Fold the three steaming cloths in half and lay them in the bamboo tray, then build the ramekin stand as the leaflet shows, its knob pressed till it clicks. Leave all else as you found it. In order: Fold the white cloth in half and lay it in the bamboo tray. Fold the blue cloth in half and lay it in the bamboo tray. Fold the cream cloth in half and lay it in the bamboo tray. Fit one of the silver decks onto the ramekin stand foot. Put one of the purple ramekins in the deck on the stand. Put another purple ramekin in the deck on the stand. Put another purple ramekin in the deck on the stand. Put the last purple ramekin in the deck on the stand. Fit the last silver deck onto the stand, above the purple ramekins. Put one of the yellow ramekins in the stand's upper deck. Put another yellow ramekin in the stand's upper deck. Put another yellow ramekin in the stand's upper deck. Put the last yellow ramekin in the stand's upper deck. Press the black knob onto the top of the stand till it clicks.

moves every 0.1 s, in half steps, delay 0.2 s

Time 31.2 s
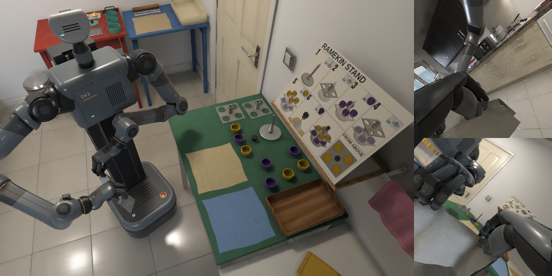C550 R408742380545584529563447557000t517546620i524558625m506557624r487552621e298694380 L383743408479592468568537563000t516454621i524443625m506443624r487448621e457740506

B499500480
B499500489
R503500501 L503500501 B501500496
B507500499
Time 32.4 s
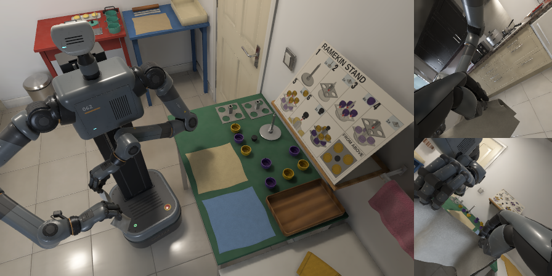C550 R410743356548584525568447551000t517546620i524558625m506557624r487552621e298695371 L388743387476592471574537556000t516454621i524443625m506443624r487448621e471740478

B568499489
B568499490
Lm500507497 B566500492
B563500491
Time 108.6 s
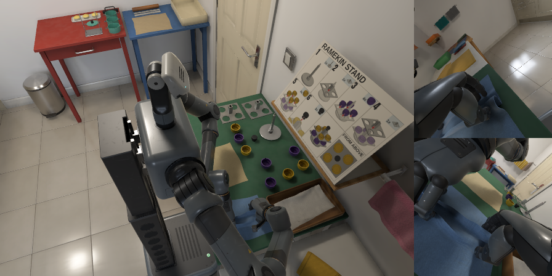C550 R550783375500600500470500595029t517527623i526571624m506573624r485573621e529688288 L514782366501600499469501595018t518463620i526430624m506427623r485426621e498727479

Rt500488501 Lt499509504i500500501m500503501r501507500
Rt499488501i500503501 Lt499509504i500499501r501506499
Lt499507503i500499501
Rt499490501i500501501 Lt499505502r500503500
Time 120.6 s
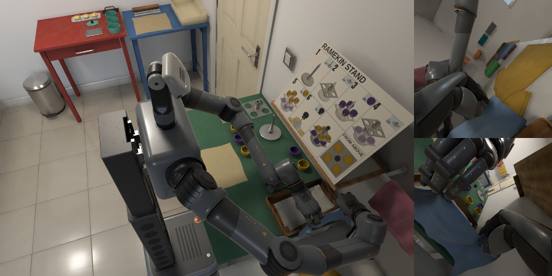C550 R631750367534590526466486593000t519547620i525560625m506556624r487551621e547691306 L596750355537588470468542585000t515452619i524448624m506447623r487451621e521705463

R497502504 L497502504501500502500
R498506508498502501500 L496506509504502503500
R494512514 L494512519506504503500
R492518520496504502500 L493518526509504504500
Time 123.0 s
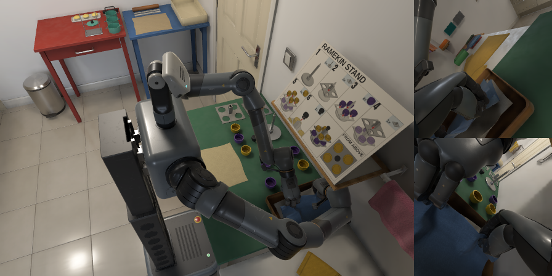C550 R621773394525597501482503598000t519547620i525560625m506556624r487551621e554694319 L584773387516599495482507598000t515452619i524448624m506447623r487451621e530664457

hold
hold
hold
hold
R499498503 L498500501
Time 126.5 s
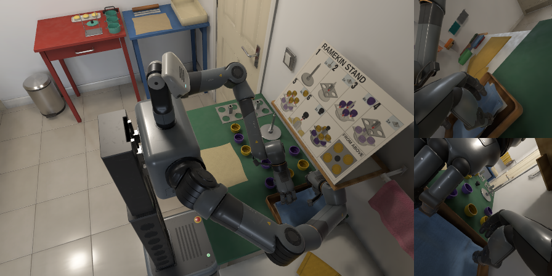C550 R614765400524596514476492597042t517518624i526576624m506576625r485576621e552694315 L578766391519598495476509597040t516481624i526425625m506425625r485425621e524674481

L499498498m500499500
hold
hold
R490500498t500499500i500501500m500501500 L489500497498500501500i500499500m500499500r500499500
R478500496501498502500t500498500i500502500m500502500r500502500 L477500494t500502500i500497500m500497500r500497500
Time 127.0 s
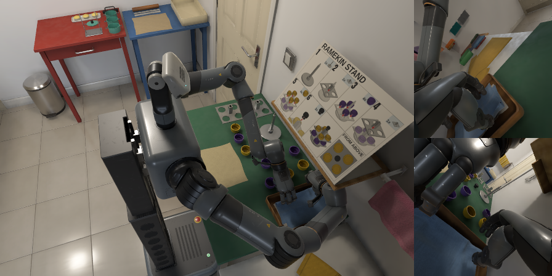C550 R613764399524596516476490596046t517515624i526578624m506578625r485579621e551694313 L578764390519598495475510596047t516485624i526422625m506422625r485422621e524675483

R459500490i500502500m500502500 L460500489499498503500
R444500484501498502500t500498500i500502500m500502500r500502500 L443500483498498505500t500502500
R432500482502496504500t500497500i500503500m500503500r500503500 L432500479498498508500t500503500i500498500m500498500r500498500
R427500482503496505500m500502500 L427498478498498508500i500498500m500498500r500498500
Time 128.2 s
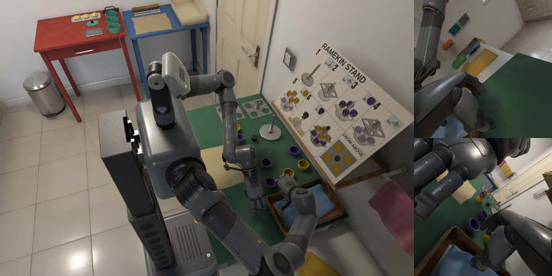C550 R578765394516597517471488595061t516508624i527585624m506586625r484586621e540687296 L542765383507599492470510595062t517492624i527414625m506414624r484414621e513693494

R435508528490496510500t500497500i500502500m500502500r500502500 L437510527499500512500t500502500i500498500m500498500r500498500
R442508526490498510500i500502500m500502500r500502500 L441508525501500511500t500502500r500498500
R457506521492500506500 L455508517502500508500i500499500m500499500
R473504512496500505500 L473506510
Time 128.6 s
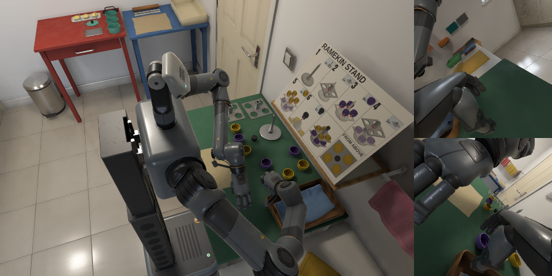C550 R563767399509599511470492595067t516505624i527588625m506588625r484589621e543685298 L528767388499600492469507595067t517495624i527411625m506411624r484411621e507695500

R487502505 L488502504
R496500500
L500500500
hold
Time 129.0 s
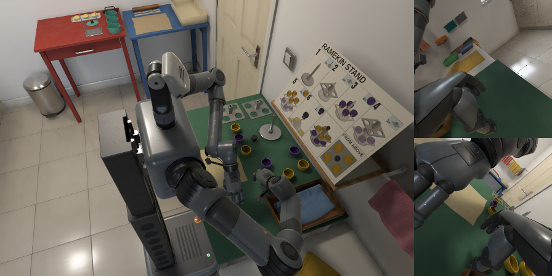C550 R557768402505600507470495595069t516504624i527590625m506590625r484590621e545684301 L521768391496600493469506595069t517496624i527411625m506411624r484410621e504696503

hold
hold
R500502500 L500502500e505490497
Le504488498
Re502494504 Le498492496
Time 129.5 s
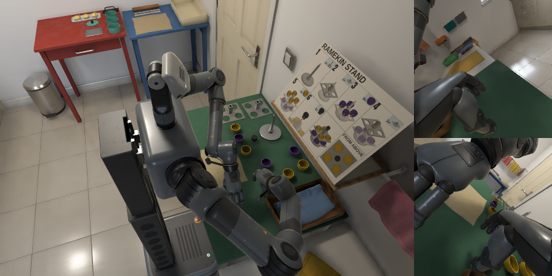C550 R557768402505600507470495595069t516504624i527590625m506590625r484590621e545684301 L521768391496600493469505595069t517496624i527411625m506411624r484410621e504696503

Re500494504 Le496496497
Re501492506 Le495494496
Re501490506 Le494492497
Re501488506 Le493490495
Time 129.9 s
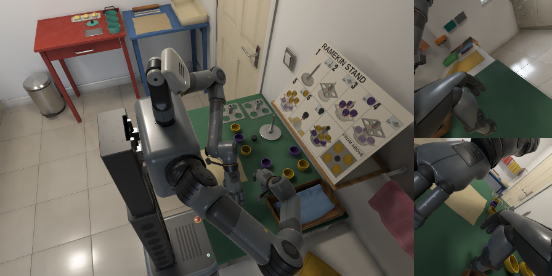C550 R556768402505600507470495595069t516504624i527590625m506590625r484590621e545683302 L521768391496600493469505595069t517496624i527411625m506411624r484410621e504694502

Re499490507 Le493490495
Re500488509 Le492488493
R503500501e498486510 L498502501e492486493
Re498488510 Le491484491
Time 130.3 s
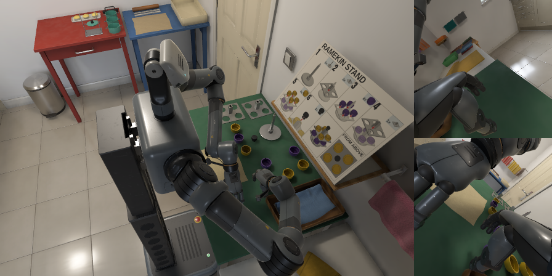C550 R557768402505600507470495595069t516504624i527590625m506590625r484590621e545681303 L521768391496600493469505595069t517496624i527411625m506411624r484410621e503692501

Re496488509 Le491484491
Re496486509 Le491484491
Re497486511 Le488486490
Re494488510 Le488484490
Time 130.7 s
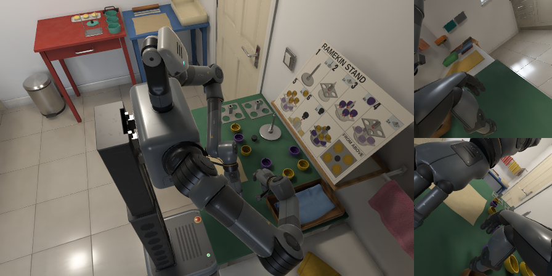C550 R557768402505600507470495595069t516504624i527590625m506590625r484590621e545678305 L521768391496600493469505595069t517496624i527411625m506411624r484410621e501689499

Re492488511 Le490482490
Re492488511 Le490482490
Re493488513 Le490482490
R500500500e492488511 Le490482490
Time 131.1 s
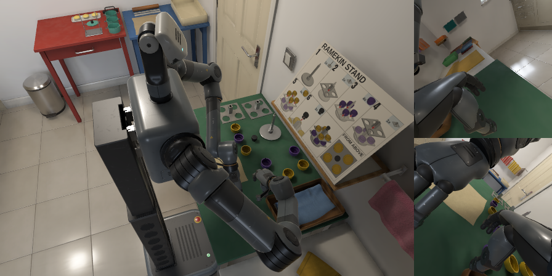C550 R557768402505600507470495595069t516504624i527590625m506590625r484590621e544675307 L521768391495600493469505595069t517496624i527411625m506411624r484410621e499685497

Re490488512 Le489482488
Re489488513 L500498500e489480488
Re489488513 Le491480487
Re489488513 Le491480487
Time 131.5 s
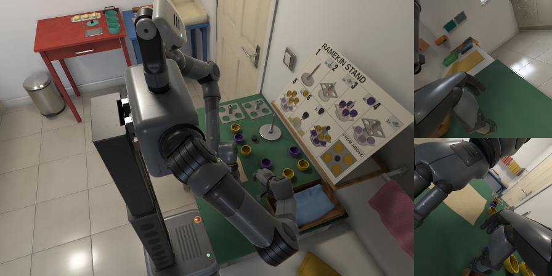C550 R557768402505600507470495595069t516504624i527590625m506590625r484590621e542673310 L521768391495600493469505595069t517496624i527411625m506411624r484410621e497681494

R501498502e489488513 L498500501e491482487
Re490490512 Le492484489
Re491492509 Le493488490
Re494494506 L500498500e494490494
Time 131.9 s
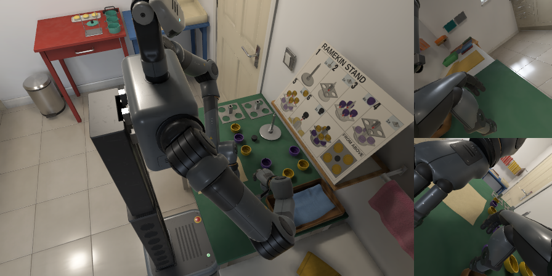C550 R557768402505600507470495595069t516504624i527590625m506590625r484590621e539670313 L521768391495600493469505595069t517496624i527411625m506411624r484410621e495677491

R500498500 Le497492495
hold
hold
hold
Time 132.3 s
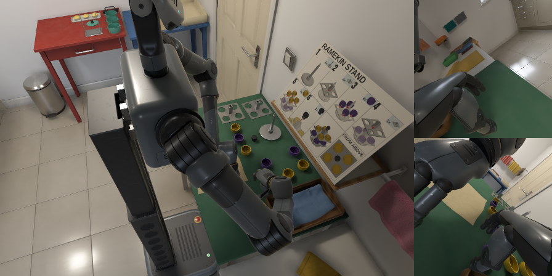C550 R557768402505600507470495595069t516504624i527590625m506590625r484590621e538669314 L521768391496600493469505595069t517496624i527411625m506411624r484410621e494674490

hold
R495500507 L493498508
R487500518 L487500518
R475500534498500501500 L477502533502500499500
R466502547496500502500 L466502547
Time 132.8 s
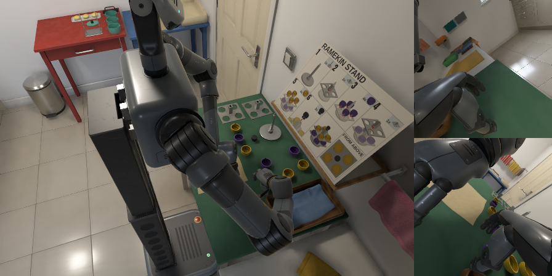C550 R556768403505600507470495595069t516504624i527590625m506590625r484590621e538669315 L521768391496600493469505595069t517496624i527411625m506411624r484410621e494674490

R459504556496500502500 L459504556504502498500
R457504559496500502500 L458504556
R457502559496498502500 L456504557504500498500
R458502558496498502500 L458504556
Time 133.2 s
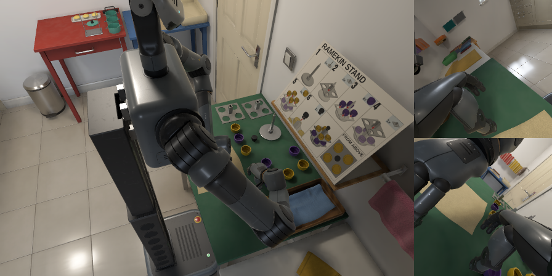C550 R550769412504600505470496595069t516504624i527590625m506590625r484590621e541669321 L514769401497600495469504595069t517496624i527411625m506410624r484410621e487673497

R458504558496500502500 L458504556504500498500
R458504558497500504500 L458504558504500498500
R458502558497500504500 L457504559504500498500
R458504556496500502500e505498565 L458506558504500498500
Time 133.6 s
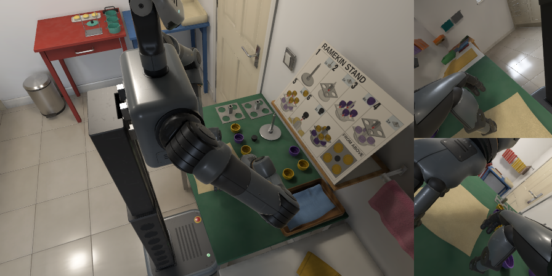C550 R541770425502600503469498595069t516504624i527590625m506590625r484590621e546669334 L505770413498600497469502595069t517496624i527411625m506410624r484410621e476670506

R458508556 L459510556
R461514555498500501500 L460516553502500499500
R468526546498500501500 L465528546
R475536538 L474538536499500498500
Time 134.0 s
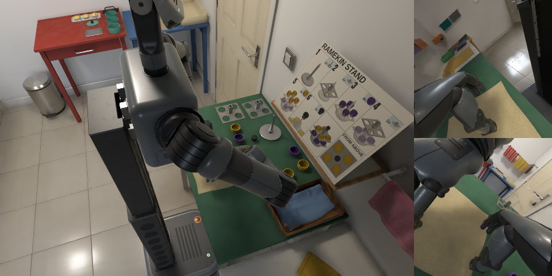C550 R532771437501600501469500595069t516504624i527590625m506590625r484590621e547669348 L496771426500600499469501595069t517496624i527411625m506410624r484410621e464666512

R482532525 L485534526
R490520515 L490522515
R497510506 L497510506
L498502501
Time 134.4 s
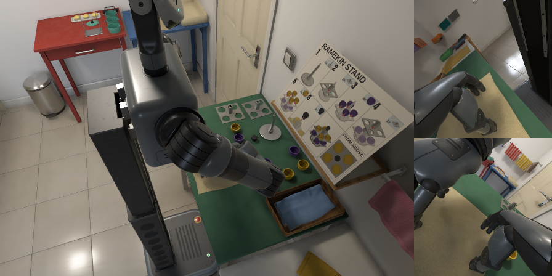C550 R526778446500600499469501595069t516504624i527590625m506590625r484590621e542675357 L490778434501600499469501595069t517496624i527411625m506410624r484410621e456666512

hold
hold
R500502500 L500502500
R500504500 L500504500
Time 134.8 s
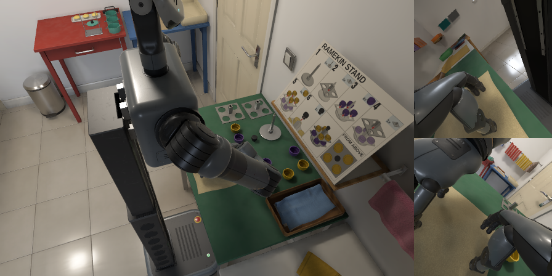C550 R526779447500600500469500595069t516504624i527590625m506590625r484590621e540676358 L490779435501600499469501595069t517496624i527411625m506410624r484410621e455667512

R501508497 L500506500
R501512497 L499506498
R501514497 L499508498
R499512498 L500508500
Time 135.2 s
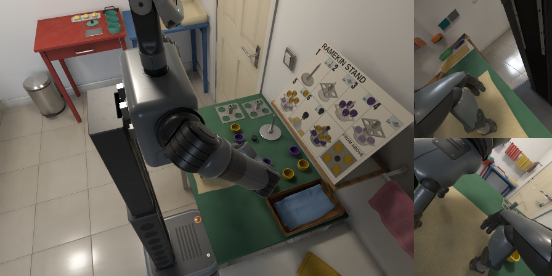C550 R526780447500600500469500595069t516504624i527590625m506590625r484590621e539677358 L490780435501600499469501595069t517496624i527411625m506410624r484410621e455667512

R499508498 L501506502
R500506500
L502502499
hold
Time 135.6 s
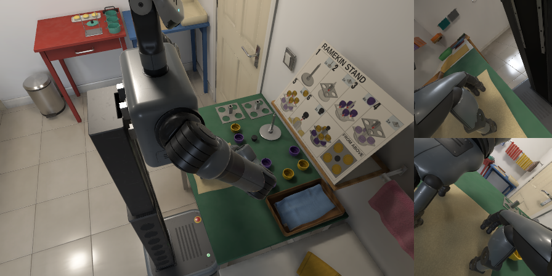C550 R526783446500600500469500595069t516504624i527590625m506590625r484590621e536679358 L490782435501600499469501595069t517496624i527411625m506410624r484410621e455668511

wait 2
R500502500 L500502500m500499500
R500504500t501500500m500501500 L500504500
L500504500
hold
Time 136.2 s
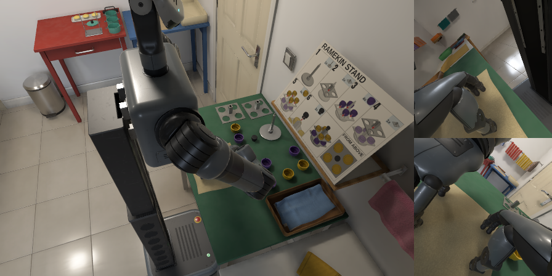C550 R526783446500600500469500595069t516504624i527590625m506589624r484590621e536680358 L490782435501600499469501595069t517496624i527411625m506411624r484410621e455669511

Lm500498501
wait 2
Rm500502501
L498506501500500500500m500497501
Rt502500500
Lt501499500
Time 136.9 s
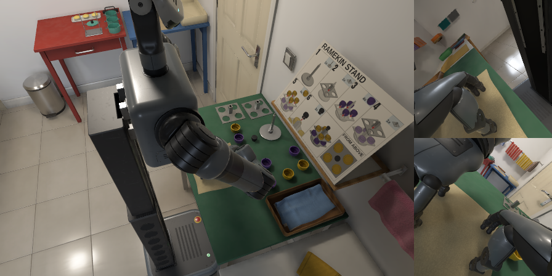C550 R526783446500600500469500595070t516503624i527590625m506589624r484590621e536680358 L490782435501600499469502595069t517497624i527411625m506411624r484410621e455669511

hold
Rm500503500 Lm500496500
Rt500503500i500497500m500499500r500498500 Lt500496500i500502500m500501500r500503500
Rt500506500i500496500r501493500 Lt500493500i500503500r501507500
Rt501517500i499490500m500495500 Lt501482500i499509500m500505500
Rt501528498i499485500m500491500r500495500 Lt502471498i499514500m500509500
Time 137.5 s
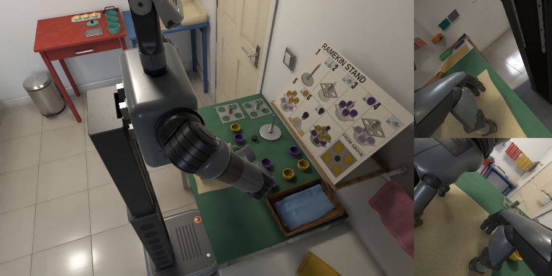C550 R526783446500600500469500595069t517504624i527588625m506589624r484589621e536680358 L490782435501600499469502595069t517497623i527411625m506411624r484411621e454669511

Rm500490499r500496500 Li499513499m500509499r500503500
Rt501520497i499491499m500491499r501494500 Lt502475497i499512499m500509499r500505500
Rt501510498i499493499m500491499r501489500 Lt501487497i499510498m500509499r501510500
Rt500501500m500493500r501489500 Lt500498499i499508499m500508500r501511500
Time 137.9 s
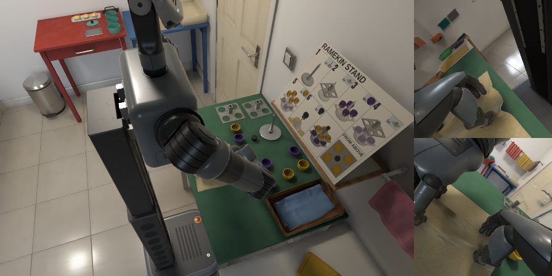C550 R525783446500600500469500595037t517525623i526576625m506581624r484582621e536679358 L490782435501600499469501595039t517476623i526422625m506420624r484418621e455669511

R503504496t500496501r501491499 Lt500504501r501509500
Ri500497500m500497501r500494499 L500504504t500505502i500503501r501507500
Rt500496501 Lt500505502m500502501
Rt499496501r500498500 Lr500503500
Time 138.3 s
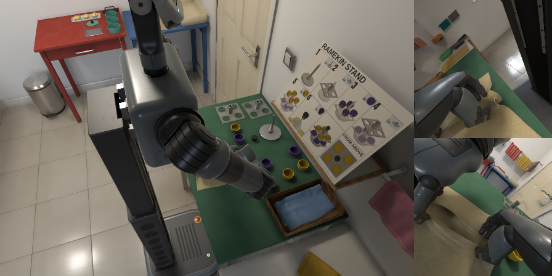C550 R525783447500600500469500595028t518528622i526573624m506573624r485570621e536680358 L490782435501600498469502595026t518470622i526429624m506428623r485429621e454669510

Rt499495501i500500501m500501500r500502501 Lt499505501i500498500m500498501r500499500
Rt499491501i500504500m500505500r499509501 Lt499510501i501494500m500493500r499492500
Rt499488501i501507500m500508500r499511500 Lt499513501i501492500m500491500r499489500
Rt500489501i501508500r499510500 Lt499515501i501492500m500491500r499490500
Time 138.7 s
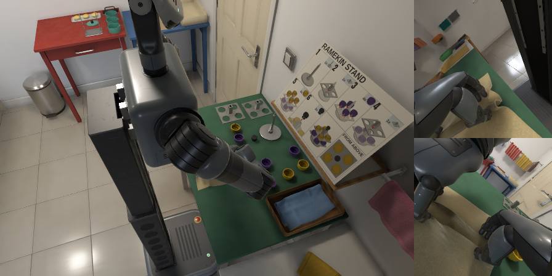C550 R525783447500600500470500595031t517525623i526572625m506572624r485569621e536680358 L490782435501600498469502595028t518473623i526428624m506429624r485431621e455669510

Rt500488500i501507500 Lt499515500i501493500
Rt500488500i500505500 Lt499514500m500498500
Rt500488500 Lt500514500i500499500
hold
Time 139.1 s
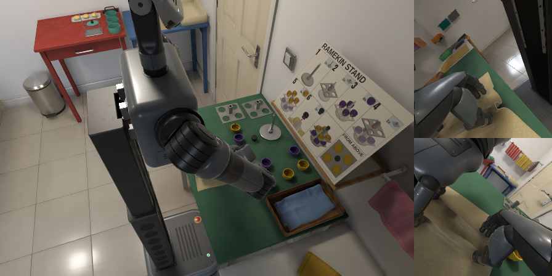C550 R525783446500600500469500595045t517518623i527580625m506579624r484580621e536680358 L490782434501600498469502595046t517482623i527419624m506420624r484420621e455669510

Rt500493500m500501500 Lt500509501m500500501
Rt500501500i500499500m500498500r500497500 Lt500500501i500502501m500502501r500503500
Rt500507500i500497500m500499500r500495500 Lt500494500i500503500m500501500r500505500
Rt501520498i499490499m500495499 Lt501481498i499509499m500504499
Rt502531495i499484498m500492499 Lt502469494i499516497m500508498r500503500
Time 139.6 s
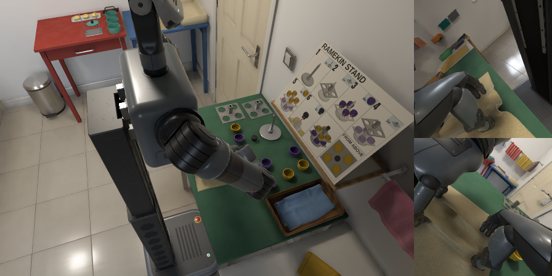C550 R525783446500600500469500595053t517511623i527580624m506580624r484580621e536680358 L490782434501600499469502595053t517489624i527420625m506420625r484420621e455669510

Rt502533492i499482497m500491498r500497500 Lt503467492i499517497m500510498r500503500
Rt502520495m500492499r501494500 Lt502478494m500508499r501506500
Rt500502500i500494499m500494500r501491500 Lt500498500i500505500m500506500r501508500
Rt499492504i500499501r501492500 Lt499507504i500500501r501508500
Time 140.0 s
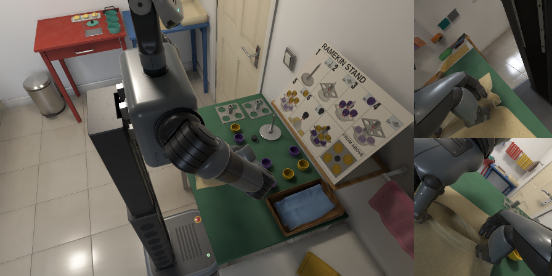C550 R525783446500600500469500595017t518537619i525568623m506572623r485575621e536680358 L490782435501600499469502595017t518463619i525433623m506427623r485425621e455669510

Rt499490504i500502502m500497501r501493499 Lt499509504i500498501m500503501r501507500
Rt499492503 Lt499508503i500498501m500503501
R500502500t499494502i500502501r500497500 Lt499506502i500497501r500504500
Rr500497500
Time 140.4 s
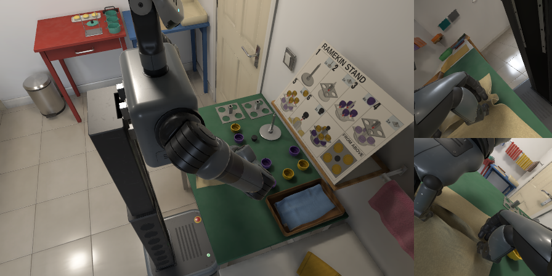C550 R526783446500600500469500595012t518537621i525562623m506568623r486565621e536680358 L490782435501600498469502595012t518463621i525438623m506431623r486434621e455669510

Rt499495502i500502501 Lt500503501
Rt499495502 Lt500503501i500499501r500502499
Rt499494502m500499501 Lt500504501i500499501
Ri500503501m500500501r500501500 Li500498501r500501500
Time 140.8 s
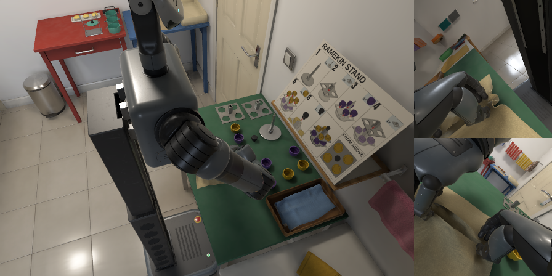C550 R525783446500600500470500595013t518535622i525563624m506566624r486561621e536680358 L490782435501600498469502595017t517468622i525435624m506432624r486437621e455669510

Rt499491502i500505501m500502501r500505500 Lt500506501i500496500m500498500r500496500
Rt499489501i501507500m500505500r499509500 Lt500508501i501494500m500496500r499492500
Rt499488501i501508500m500506500r499509500 Lt499509501i501494501m500496501r499492500
Rt499488501i501507500m500506500 Lt499510501i501494501m500496501
Rt499488501i500505501 Lt499511501
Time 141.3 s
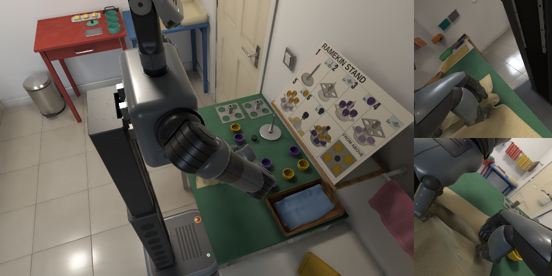C550 R525783446500600500469500595020t518531622i525567624m506568624r486567621e536680358 L490782435501600498469502595021t517469622i525433624m506431624r486432621e455669510

Rt499490501i500504501 Lt500510501i501494501m500497501r500499500
Rt499491501i500504501 Lt500509501m500497501
Rt500502501i500498501m500496501r500495500 Lt500498501i500502500m500504500r500505500
Ri500497501 Lt501490498i500505499m500503499r501506500
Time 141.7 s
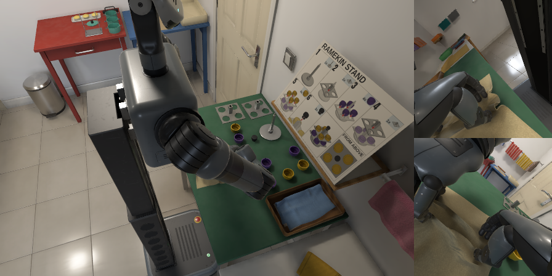C550 R526783446500600500469500595032t517522623i526570624m506572624r485571621e536680358 L490782435501600498469502595030t517476623i526431624m506430624r485429621e455669511

Rt500504500i500496500m500495500 Lt502478494i499511497m500506498
Rt500501500i500499500m500498499r500497500 Lt503469489i499516495m500508497r500504500
Rt501513497i499493498m500495498r500496500 Lt503476491
Rt502524493i499487496m500494497 Lt501488496i499508498m500506499r500504500
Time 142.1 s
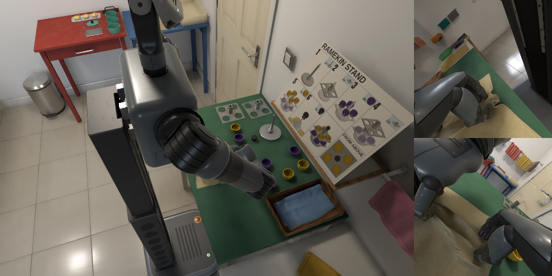C550 R525783446500600500469500595030t517523624i525568625m506569625r486566621e536680358 L490782435501600499469502595011t518463620i525437623m506434623r486434621e455669511

Rt503530490i499483494m500492497 Lt501494499i500506499m500502500r500504500
Rt502519493i499487496r500498500 Lt500499501i500504500m500501501r500504500
Rt501505498i500495499m500497500r500497500 Lt500502502i500503500r500504500
Rt501505499i499494499m500498501r500496500 Lt500500501i500504500m500502501r500504500
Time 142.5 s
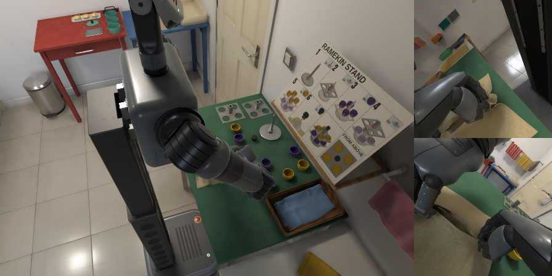C550 R526784446500600500469500595000t518544618i525557621m506562622r486563621e536680358 L490782435501600498469502595000t518456619i525441622m506439622r486438621e455669510

Rt502511496i499490497m500496500r500496500 Lt501491497i499508498m500504500
Rt502514494i499488496m500495499r500497500 Lt502486494i499510497m500506499r500503499
Rt502515494i499487496m500495499r500497500 Lt503482492i499512496m500506498
Rm500496499r500497500 Lt503481491i499513495m500507497r500502500
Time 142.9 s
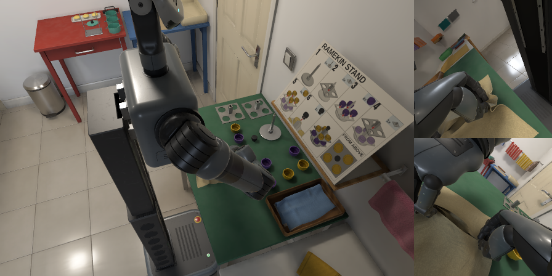C550 R526783446500600500469500595000t518545619i524557623m506558622r486559621e536680358 L490782435501600498469502595000t517457620i524442623m506441623r486442621e455669510

Rt502515493i499486495m500496499r500497500 Lt503480491i499514495r500502500
Rt503516493i499485495m500495499r500497500 Lm500507497r500502500
Ri499485494
Rt503515493i499484494m500495499r500498500 Lt503480490i499515494m500508497r500502500
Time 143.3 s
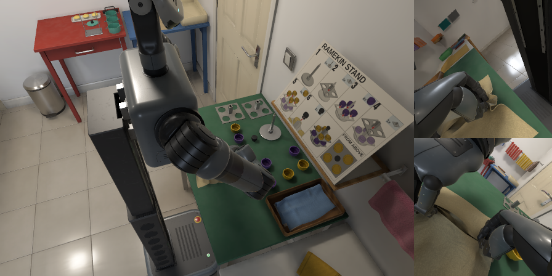C550 R525783446500600500469500595000t517546619i524556624m506556622r487555621e536680358 L490782435501600498469502595000t517457620i524443624m506442623r487444621e455669510

Rt503515493i499483493m500494498r500497500
hold
Rt503516492m500494498r500498500 Lt504479490
R503502496i499483493 L499502503i499515494
R503496496r500499500 L499496503m500508497
